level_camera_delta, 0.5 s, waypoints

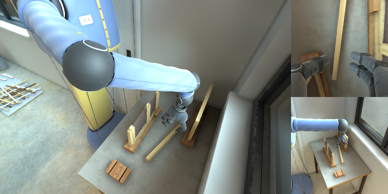R 175 780 506, -6 100 5, -75 -8 66, 48, tips 0 -36 176, 15 35 178, -15 34 178. Base. Camera 929, 1 72 69, 100 -2 0

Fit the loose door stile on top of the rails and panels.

R556573505498507497499t500501500i500500500m500500500 B500500500
